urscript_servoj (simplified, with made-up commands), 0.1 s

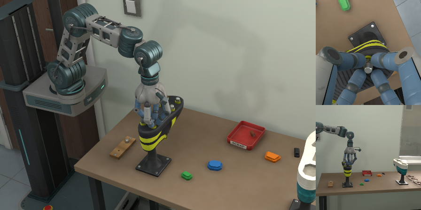R joints 48 -37 21 88 1 72 159, 571 -207 230, 0 0 -100, -99 -15 0, 19, tips 0 -19 156, 19 0 157, 0 19 157, -19 0 157. Torso joints 563. Base. Camera 1162 -1353 1157, -37 74 -56, 91 41 -5
servoj([0.8372, -0.6373, 0.3579, 1.5338, 0.0140, 1.2511, 2.7827])
rq_move(225)
set_thumb([0.000, -0.019, 0.156])
set_index([0.019, 0.000, 0.157])
set_middle([0.000, 0.019, 0.157])
set_ring([-0.019, 0.000, 0.157])
set_torso([0.563])
set_base([0.000, 0.000, 0.0000])

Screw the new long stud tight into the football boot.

servoj([0.8604, -0.6679, 0.3631, 1.5159, 0.0146, 1.2622, 2.4405])
rq_move(221)
set_thumb([0.000, -0.020, 0.157])
set_index([0.020, 0.000, 0.157])
set_middle([0.000, 0.020, 0.157])
set_ring([-0.020, 0.000, 0.157])
set_base([0.000, 0.000, 0.0003])
